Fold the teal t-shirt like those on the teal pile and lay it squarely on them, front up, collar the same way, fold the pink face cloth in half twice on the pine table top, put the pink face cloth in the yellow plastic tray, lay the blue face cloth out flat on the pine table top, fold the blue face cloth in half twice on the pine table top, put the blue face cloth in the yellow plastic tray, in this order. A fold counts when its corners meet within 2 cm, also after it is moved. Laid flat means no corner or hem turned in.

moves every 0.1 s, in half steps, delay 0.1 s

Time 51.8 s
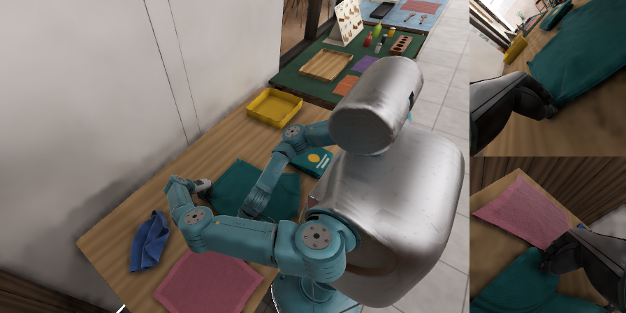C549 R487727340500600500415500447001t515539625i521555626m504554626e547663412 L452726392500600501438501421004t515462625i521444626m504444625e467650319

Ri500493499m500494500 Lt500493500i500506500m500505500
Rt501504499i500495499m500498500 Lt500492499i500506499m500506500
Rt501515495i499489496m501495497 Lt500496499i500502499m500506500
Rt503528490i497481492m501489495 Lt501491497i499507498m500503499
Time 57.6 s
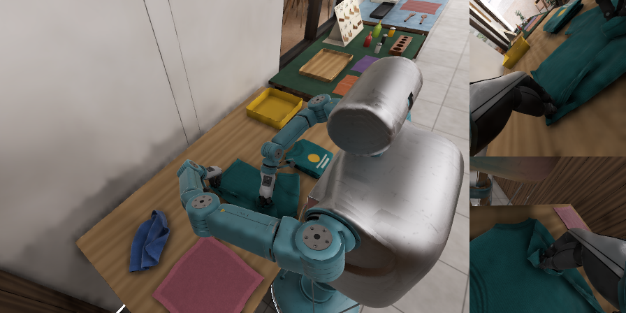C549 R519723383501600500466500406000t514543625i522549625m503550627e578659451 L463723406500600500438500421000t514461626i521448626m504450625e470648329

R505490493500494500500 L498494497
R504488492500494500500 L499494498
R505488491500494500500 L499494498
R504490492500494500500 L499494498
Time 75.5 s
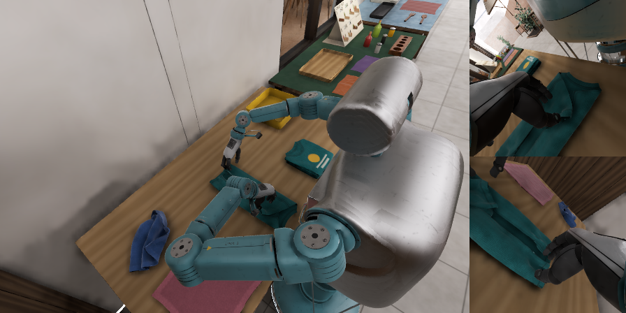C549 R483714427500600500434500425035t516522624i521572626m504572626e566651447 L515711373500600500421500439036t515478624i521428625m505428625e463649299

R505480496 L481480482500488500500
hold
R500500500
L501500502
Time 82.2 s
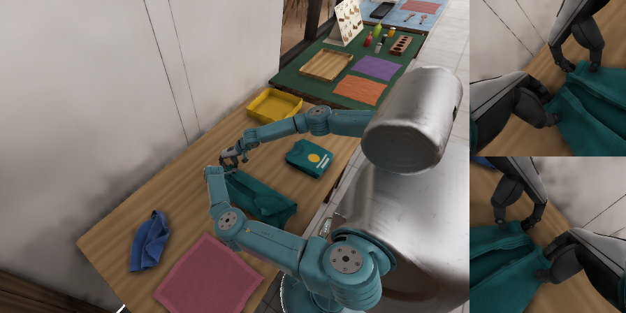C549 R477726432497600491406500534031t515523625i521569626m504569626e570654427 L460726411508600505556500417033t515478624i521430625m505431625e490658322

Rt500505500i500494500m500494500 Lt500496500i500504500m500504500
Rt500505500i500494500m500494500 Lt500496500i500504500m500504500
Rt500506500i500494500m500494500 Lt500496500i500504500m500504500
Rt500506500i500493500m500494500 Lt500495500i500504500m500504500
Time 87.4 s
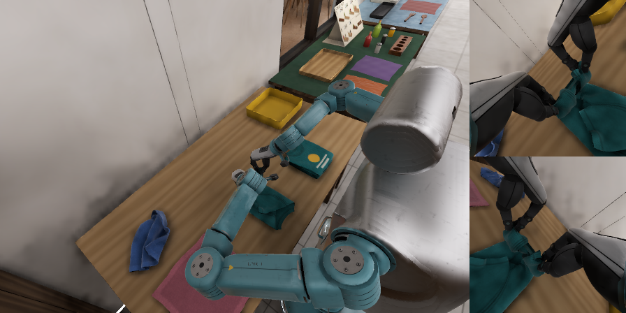C549 R513699403495600492406498535000t516536625i522550626m505549625e593641447 L496699382507600506556501417001t517465625i522449626m505450626e476651291

R540510466 L540510466e501508489
R536514469 L538514468e501508489
R536516472 L535514470
R535518473 L535518473
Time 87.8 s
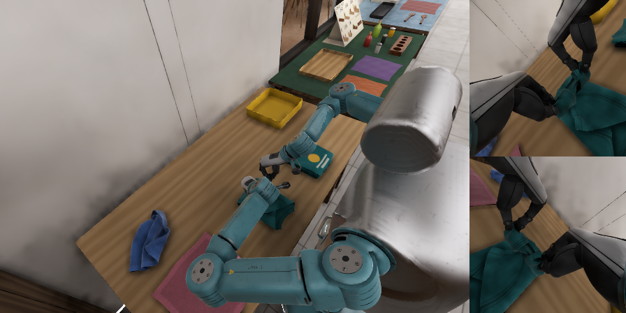C549 R521701396495600492406498535000t516536625i522550626m505549625e595644447 L504701375507600506556502417001t517465625i522449626m505450626e477653288

R531520475502500499500 L533520474501500502500
R527522476 L530522477
R525524477e501518494 L525524477
R525524480e501516494 L524524481
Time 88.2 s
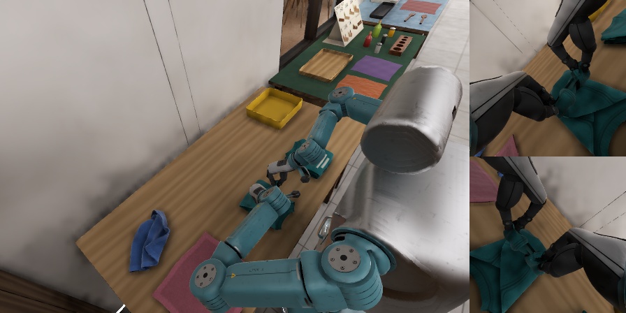C549 R528705391495600493406498535000t516536625i522550626m505549625e595649446 L511705369506600507556503417001t517465625i522449626m505450626e478658286

R524524481e501518494 L522524483
R520526484501500502500e502520493 L520524484
R516524485 L519524485
R513522487 L516524488
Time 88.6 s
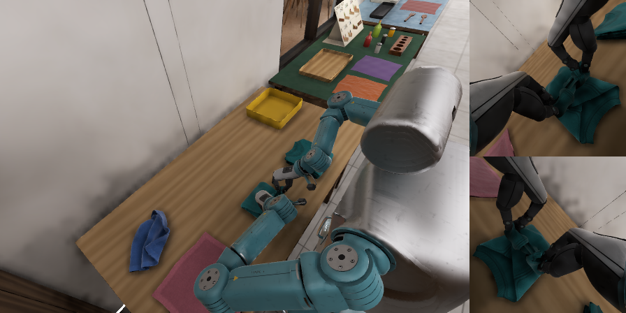C549 R533710387495600493406498535000t516536625i522550626m505549625e596653445 L516710365506600507556503417001t517465625i522449626m505450626e480662285

R513524490 L514524489
R511524491 L511522491
R511522491 L509520493
R508518494 L508520494
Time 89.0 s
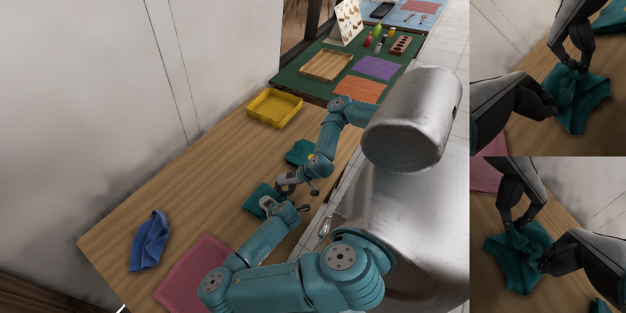C549 R536715384495600493406497535000t516536625i522550626m505549625e596657443 L519715363506600507556502417001t517465625i522449626m505450626e482665283

R506516495 L506516495e502504499
R503510498 L503510495
hold
hold
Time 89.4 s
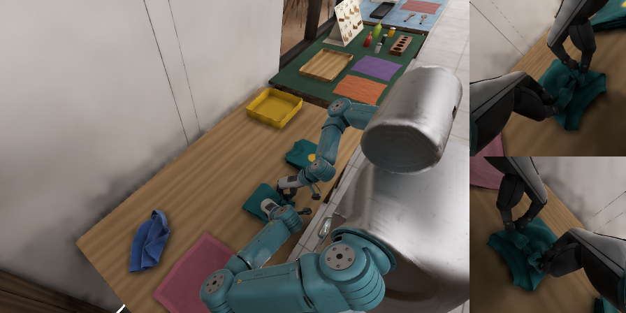C549 R537719383495600493406497535000t516536625i522550626m505549625e597659442 L521719362506600507556502417001t517465625i522449626m505450626e483666283

hold
Rt502527488i497483492m500494496 Lt501472488i497517492m499508495
Rt500511495i499499498m499506499 Lt500488495i499500499m499496498
R502500499t499491499i500516500m499521502 L502500499t498508499i499485500m499486500
Rt499483500i499521500m500523501 Lt498516500i499481500m500482501
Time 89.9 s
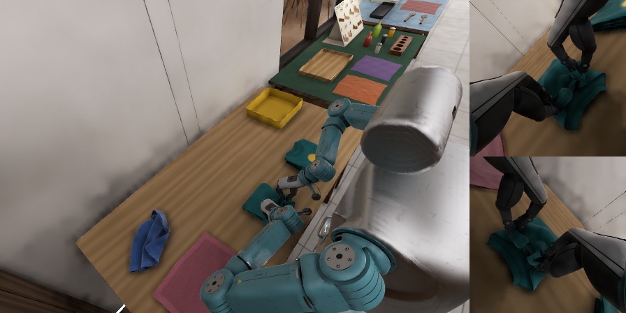C549 R537719383495600493406497535000t515537624i522552626m504553624e597659442 L521719362506600507556502417002t517464624i522447626m504447625e483666283

Rt500480501i499519500m500518501 Lt498519500i499482499m500485499
Rt500489500i499512499m500508499 Lt500511500i500488499m500488500
Rt500497500i500504500m500502500 Lt500503500i500495500m500494500
Ri500501500 Li500499500
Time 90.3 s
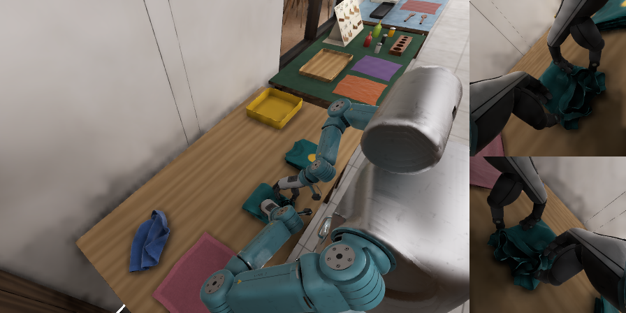C549 R537719383495600493406497535038t515520624i521573625m504574625e597659442 L521719362506600507556502417038t515481624i521427625m504428625e483667283

hold
Lt500499500
hold
R501498502 L500498500
hold
R501498502 L500498500
R502496499 L499496498
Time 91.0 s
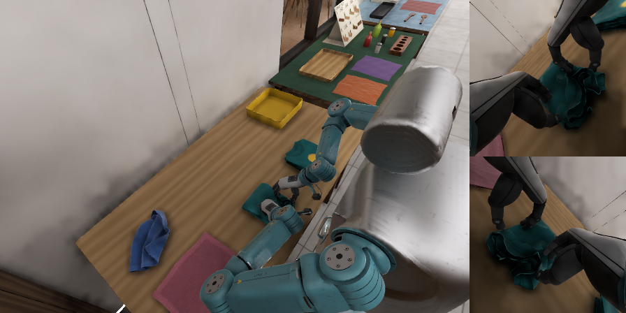C549 R537718383495600493406497535038t515520624i521573625m504573626e597659442 L521718362506600507556502417038t515480624i521427625m504427625e483666283

hold
R500492500 L500492500
R501484502 L500484500
R501478502 L500478500
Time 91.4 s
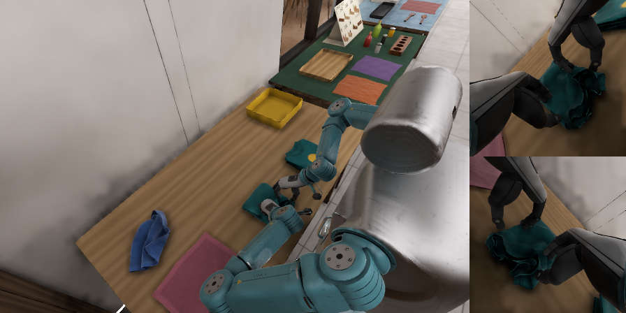C549 R538717383495600493406497535038t515520624i521573625m504573626e597659442 L521718361506600507556502417038t515480624i521427625m504427625e483666283

R500474503 L497474500
R497474502e493480508 L496474501
R495478504 L495478504
R491482507 L492482506
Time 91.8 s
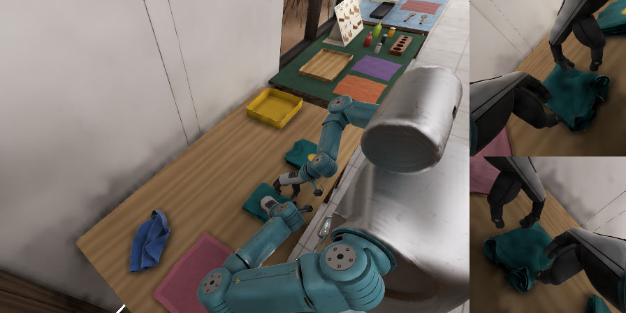C549 R538712383495600493406497535038t515520624i521573625m504573626e597656444 L520712361506600507556502417038t515480624i521427625m504427625e482664283

R487484513 L486484508
R484486515 L481486512
R480490516 L480490516
R484494512 L483494514
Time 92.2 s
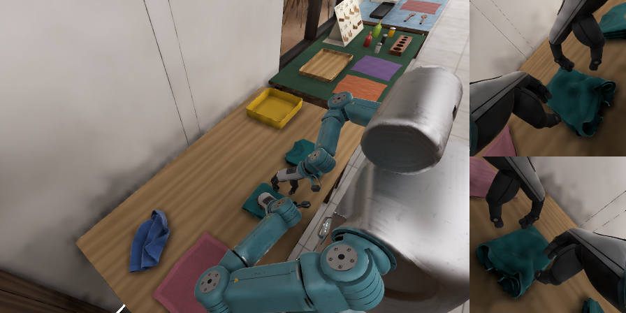C549 R535709386495600493406497535038t515520624i521573625m504573626e596653445 L518709363506600507556502417038t515480624i521427625m504427625e480662284

R492496506
hold
L500498500
hold
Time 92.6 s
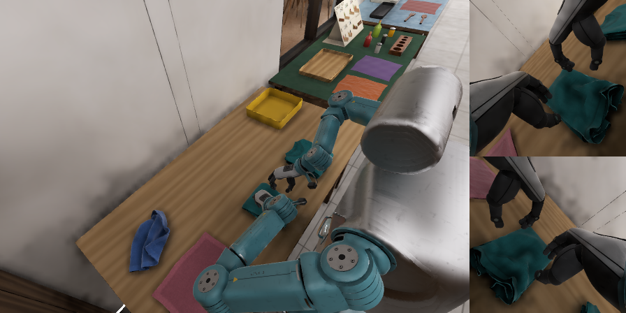C549 R533708387495600493406498535038t515520624i521573625m504573626e596652445 L515708365506600507556502417038t515479624i521427625m504427625e480661284

R491500507t500503500i500499500m500499500 L489500509t500498500i500501500m500501500e494492505
R472502519t500507499i500496499m500497499 L473504521498500501500t500494499i500504499m500502499e492486509
R459504529500502497500t500502500i500499500m500499500 L461504531497498500500t500498500i500501500m500501500
R458506531t500499500 L460506534t500501500
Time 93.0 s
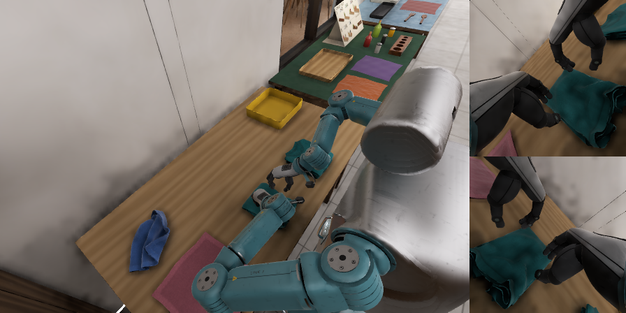C549 R530708389495600493406497535034t515523624i521572625m504572625e596651446 L513708367505600506556502417035t515478624i521428625m504428625e479659285

R461508528499502498500e489488499 L464508531499500498500
R464510526499500498500 L467510529497500500500
R467512523500500497500 L469510525
R472512519499500498500 L473512521499498498500
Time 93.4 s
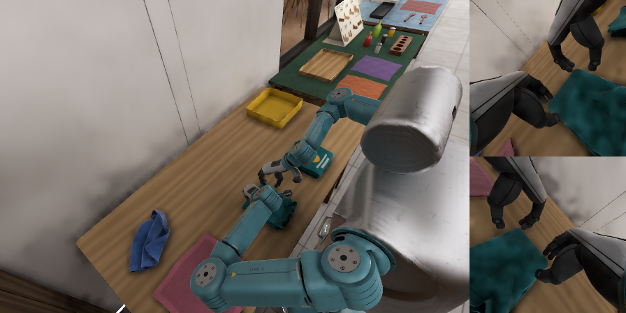C549 R522710395497600493407500535035t515522624i521572625m504572626e594649445 L505710374506600504557500418035t515478624i521428625m504428625e478657288

R475512517499500498500 L478514517
R480514516499500498500 L481514515499500498500
R481518515499500498500 L483518514
R484522512498500497500 L483522514498500497500
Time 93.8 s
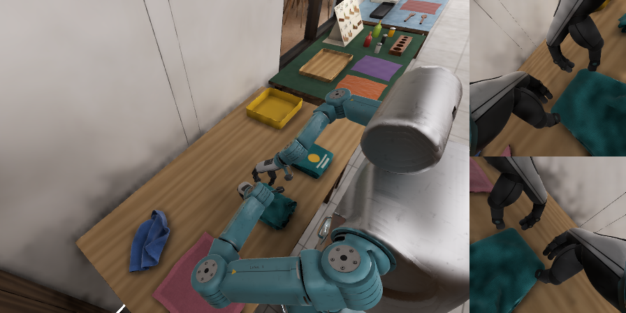C549 R516712399499600492407502535035t515522624i521572625m504572626e592649445 L500713378507600503557498418035t515478624i521428625m504428625e478658290

R489524511 L485524510
R489526509498500497500 L491526507499500498500
R492520506 L495522504499500498500e501500507
R497510502 L497510502e498496504
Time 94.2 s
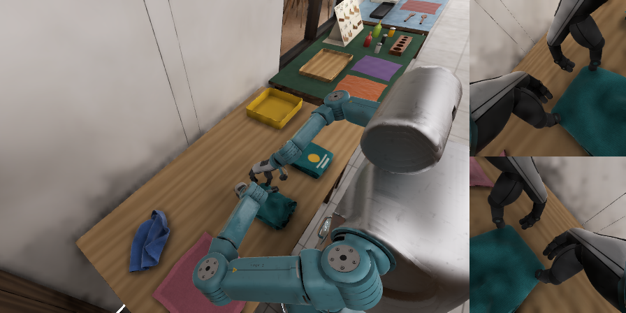C549 R513718402501600490407504535035t515522624i521572625m504572626e591651443 L497717380509600502557496418035t515478624i521428625m504428625e479659291

hold
hold
hold
R500506500 L500508500
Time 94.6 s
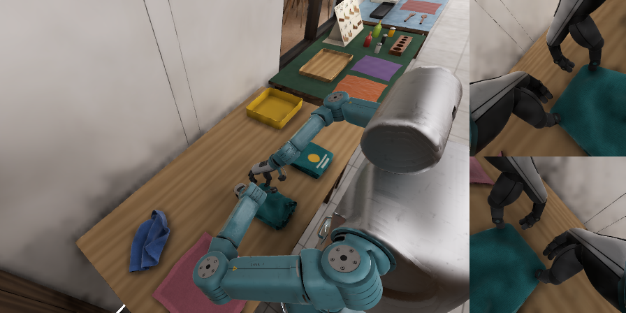C549 R513719402501600490407505535035t515522624i521572625m504572626e591651443 L496719380510600501557496418035t515478624i521428625m504428625e479659292

R498514501 L500516500
R500520500e496504495 L501520502
R500520500 L501518502
R498518501 L498518501
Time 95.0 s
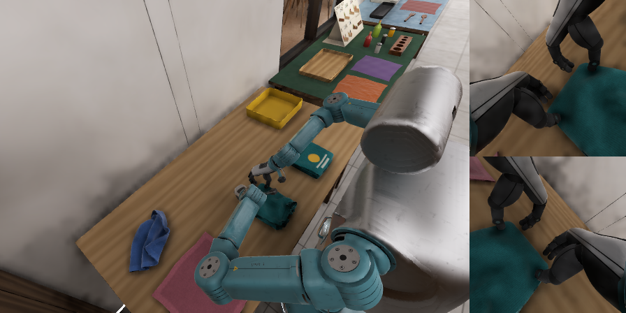C549 R513722402501600490407505535035t515522624i521572625m504572626e591652443 L496722380510600501557496418035t515478624i521428625m504428625e480660292

R500520500 L498518501
R500518500 L498518501
R500518500 L500518500
L500512500
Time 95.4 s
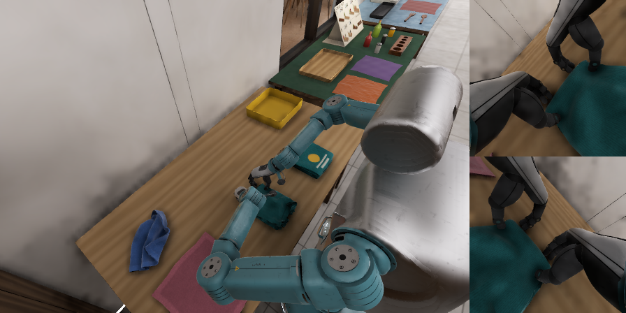C549 R513726402501600490407505535035t515522624i521572625m504572626e590654442 L496725381510600501557496418036t515479624i521428625m504428625e481662292

hold
hold
Lt501500501
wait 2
Rm500499500 Lt501499500
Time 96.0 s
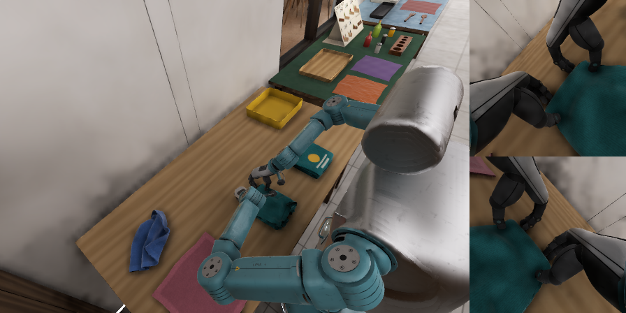C549 R513726402501600490407505535035t515521624i521572625m504572626e590654442 L496726381510600501557495418036t515479625i521428625m504428625e481662292

Rt500504500i500496500m500494500 Lt500494500i500504500m500505500
hold
Rt500504500i500495500m500494500 Li500504500m500505500
Rt500504500i500495500m500494500 Lt501500500i500504500m500505500
R498508501t501504500i500495500m500494500 Li500504500m500505500
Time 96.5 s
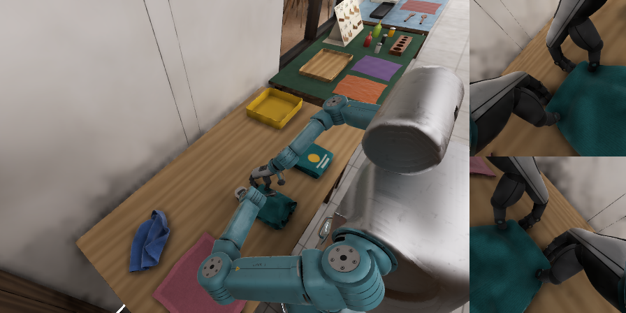C549 R513726402501600490407505535028t515523624i521567625m504565626e590654441 L496725381510599501557495418029t514477625i521432625m504433625e481662292

Rt501505500i500495500m500494500 Li500505500m500505500
Rt501501500i500495500m500494500 Li500505500m500505500
Ri500495500m500494500 Li500505500m500505500
Ri500495500m500494500 Li500505500m500505500
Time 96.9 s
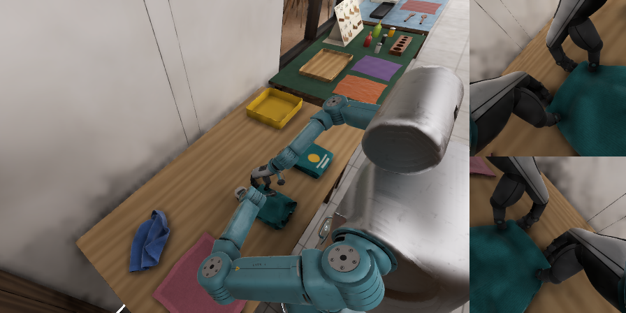C549 R513726402502599490407505535022t515523625i521562626m504558626e590654441 L496725381510600501557495418025t515478625i521437625m504440625e481662292

Ri500494500m500494500 Li500506500m500505500
Ri500494500m500494500 Li500506500m500506500
Ri500493499m500493499 Li500507500m500506500
Ri500493499 Li500507499m500506499
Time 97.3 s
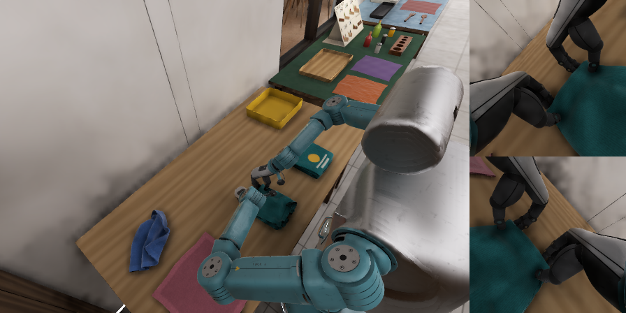C549 R513726402501599490407505535017t515522625i521556626m504551626e590654441 L496725381510600501557495418020t515479625i521443626m504445626e481662292

Ri500493499 Li500508499m500507499
Rt500502500i500494499 Li500508498m500506499
Rt500505499i500498499 Lt500495499m500503499
Rt501517497i499492497m500495498 Lt501483497i499509496m501504497
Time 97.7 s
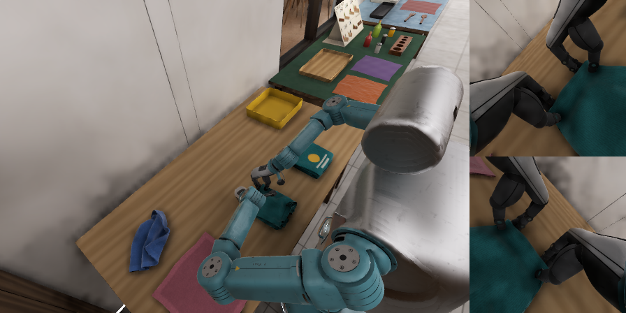C549 R513726402501600490407505535012t515522625i522550626m504548626e590654441 L496725381510600501557495418014t515479625i521450625m504451626e481662292

Rt502528492i498486493m501491495 Lt502472493i498513494m501508496
Rt503533489i498483491m501490494 Lt503466489i498516492m501510495
Rt503531489i498484492 Lt503467489m501510495
Lt503467489i496516492
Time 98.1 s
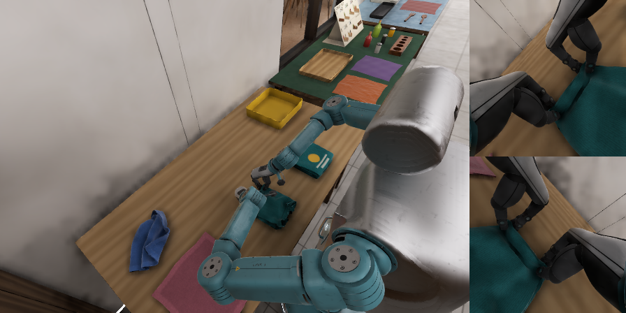C549 R513726402501599490407505535003t515527624i520546624m505545624e590654441 L496725381510599501557495418005t515474624i522454624m503454624e481662292

Lt503468489i497518491
Rt503530489i498482491 Lt503467488
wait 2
Rt503531489
hold
R501500502 L499504498
R503490500i497481490 L500494497
R504480499501500502500 L501484494
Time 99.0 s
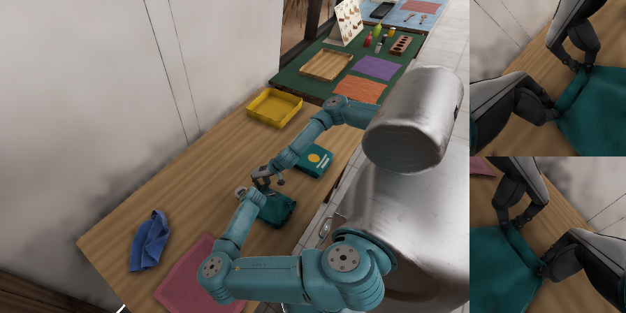C549 R513726402501599490407505535003t516529624i521547625m506546625e590654442 L497725381510599501557495418003t516472624i521454624m504454625e481662292

R506474498 L502476493501500502500
R506472498 L503474495
R504474499501502502500 L503474495501500502500
R504474499 L502474496
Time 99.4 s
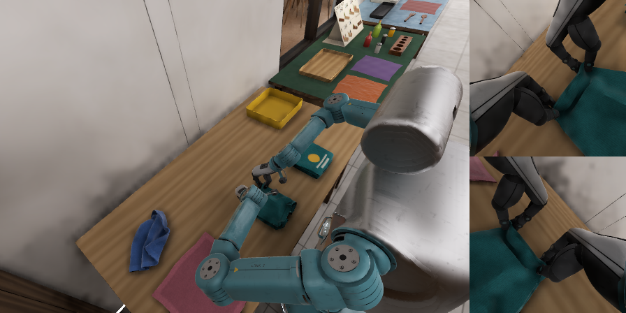C549 R514721401501600491407504535003t516529624i522547625m506546625e591652443 L497721380509600502557496418003t516471624i521453625m504454625e480660291

R506474498e499482508 L502472496
R504480499 L503480498
hold
R500498500
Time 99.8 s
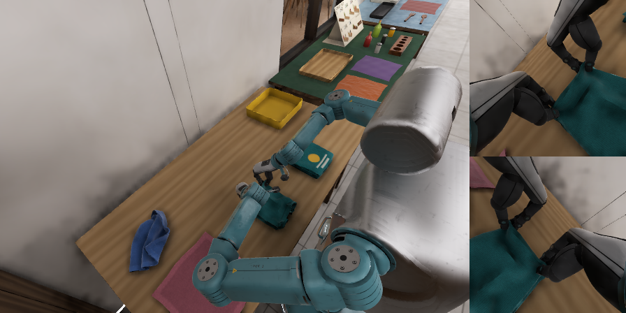C549 R515715401500600491407503536003t516529624i522547625m506546625e591650444 L498716379509600502557497418003t516471624i521453625m504454625e479659290

L499500498
hold
hold
R504492499501500502500 L503492498501500502500e497490500
R511478494 L509478493
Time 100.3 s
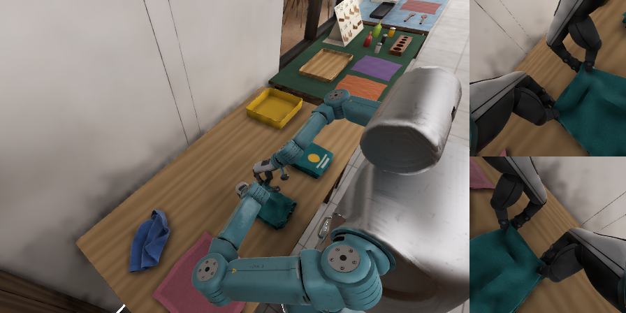C549 R515715401500600491407503536003t516529624i522547625m506546625e591649444 L498715379509600502557497418003t516471624i521453625m504454625e479659290

R514466489501500502500 L511466489501500502500
R514464489 L513464487501500502500
R513464490501500502500 L514464489
R515464490 L514464489501500502500
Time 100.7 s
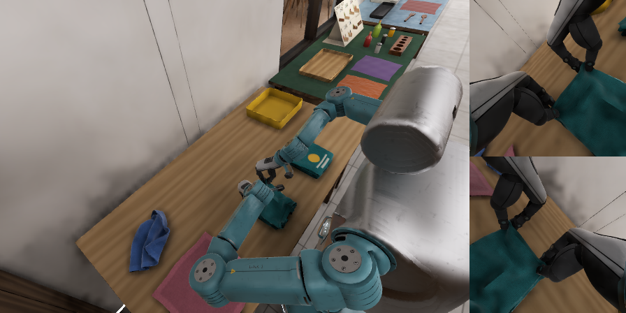C549 R517708399499600492407502536003t516529624i522547625m506546625e592647445 L501708377507600504557499418003t516471624i521453625m504454625e478656289

R515462490501498502500 L513462490
R513462490 L513462490
R511464491501500502500 L511462491501500502500
R511462491e495476504 L510462490
